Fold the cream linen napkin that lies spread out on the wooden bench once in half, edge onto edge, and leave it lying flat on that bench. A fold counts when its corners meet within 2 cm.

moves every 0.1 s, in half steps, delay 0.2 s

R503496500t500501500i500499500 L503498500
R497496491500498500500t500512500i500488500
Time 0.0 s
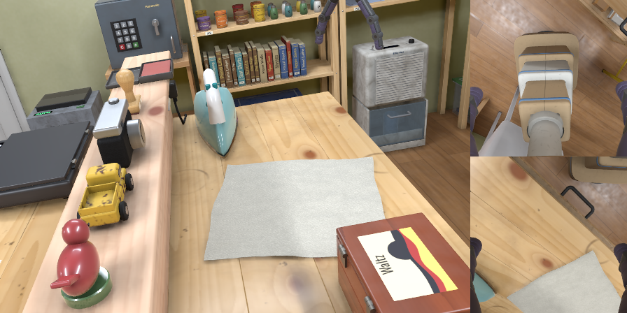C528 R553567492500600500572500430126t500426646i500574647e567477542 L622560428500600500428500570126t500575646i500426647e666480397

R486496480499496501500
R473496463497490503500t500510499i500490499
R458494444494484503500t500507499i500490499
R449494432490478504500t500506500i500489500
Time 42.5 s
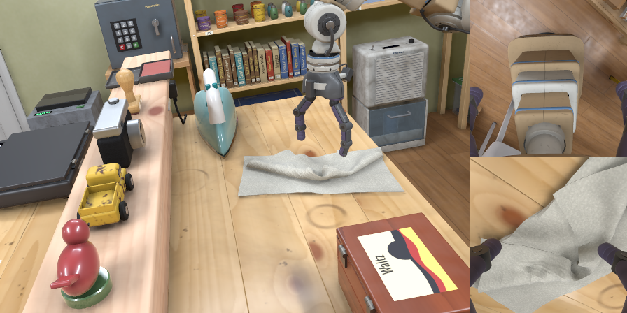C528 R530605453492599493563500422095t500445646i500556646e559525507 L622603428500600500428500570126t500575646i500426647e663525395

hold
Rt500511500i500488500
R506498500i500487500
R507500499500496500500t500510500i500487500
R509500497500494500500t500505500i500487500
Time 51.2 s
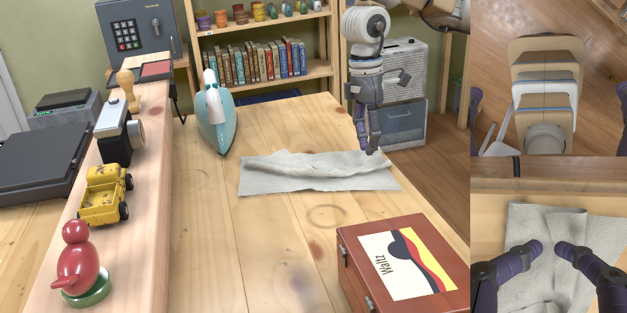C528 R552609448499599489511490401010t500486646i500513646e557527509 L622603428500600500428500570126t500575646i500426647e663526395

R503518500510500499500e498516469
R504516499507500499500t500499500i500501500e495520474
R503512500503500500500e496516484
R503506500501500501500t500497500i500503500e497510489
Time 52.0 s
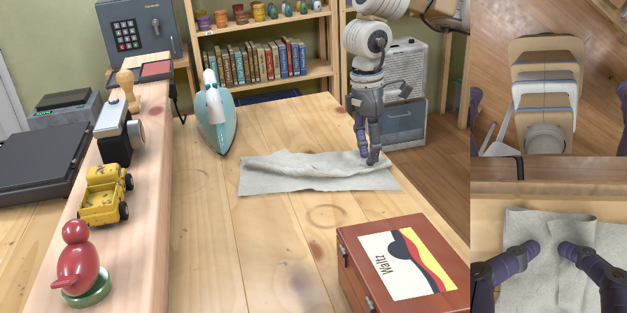C528 R552614448500600497510497401016t500484645i500516646e556531503 L622603428500600500428500570126t500575646i500426647e663525395

R499500501503500500500t500490502i500508501e497510491
Rt500487502i500510501e496512490
Rt500489501i500508500
R501502501t500487501i500510501
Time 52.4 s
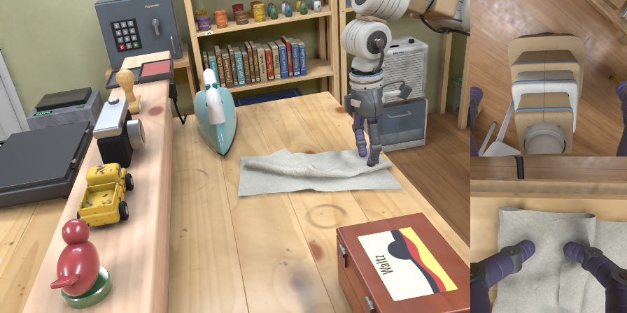C528 R552615448500600498510498400029t500478645i500523646e556532502 L622603428500600500428500570126t500575646i500426647e663526395

R501502501t500489501i500508501
R501500501t500488501i500509501e496512496
R500500500i500508500e496514496
R499502501t500489500i500510500e497512494
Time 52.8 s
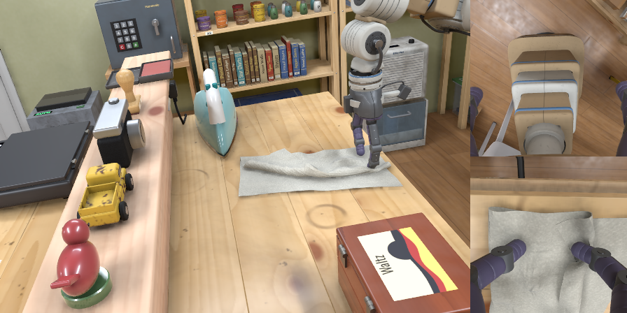C528 R551614448500600498510498400045t500469645i500531646e556533502 L622603428500600500428500570126t500575646i500426647e663526395

Re497508494
R501500501i500504500
R503492500499500501500t500503500i500495500
R503482500496500501500t500513499i500483498
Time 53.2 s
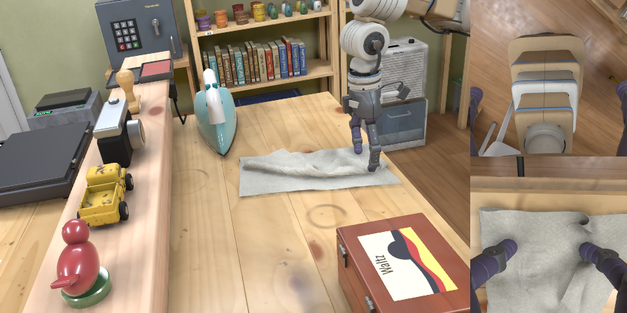C528 R551614448500600498510498400062t500460646i500539646e555534501 L622603428500600500428500570126t500575646i500426647e663526395

R503466500489500503500t500521497i500472494e505478526
R504458502483500502500t500498501i500504501e506470541
R504460504484500501500e505478540
R503468503487500501500i500517503e504486530
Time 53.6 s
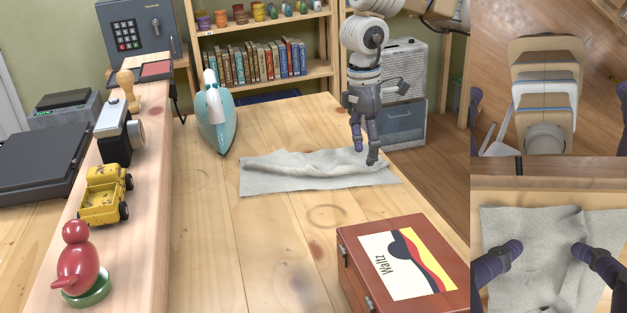C528 R551611448499600494510494401037t500471645i500525644e555532504 L622603428500600500428500570126t500575646i500426647e663526395

R503480500t500496500
hold
hold
hold
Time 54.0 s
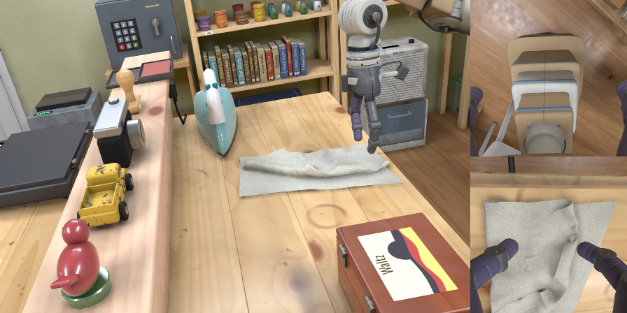C528 R551605448498599485510485402058t500462646i500536647e556528512 L622603428500600500428500570126t500575646i500426647e663526395

R494498503500492500500t500506500i500494500
R487498504500484503500t500512500i500488500e503494500
R481500507501476504500t500512500i500488500e506488500
R479500507500468506500t500512500i500488500
